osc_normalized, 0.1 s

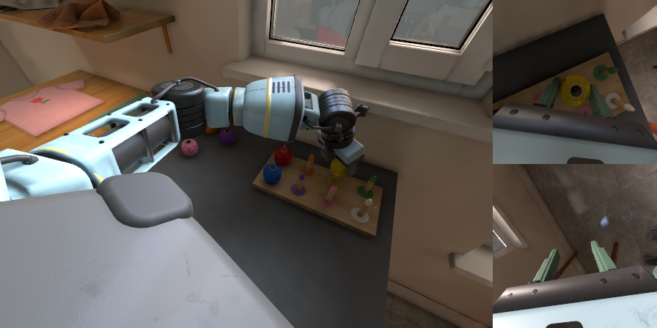R 312 -376 655, 48 0 -87, -87 1 -48, 60. L 665 172 835, 40 -17 -90, -34 -94 2, 54. Base. Head 46 46. Camera 186 58 1263, 49 50 -72, 72 -70 0

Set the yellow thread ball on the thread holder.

[0.000, 0.000, 0.000, 0.000, 0.000, 0.000, -0.10, 0.000, 0.000, -0.020, 0.000, 0.000, 0.000, 0.08, 0.000, 0.000, 0.000, 0.000, 0.000]
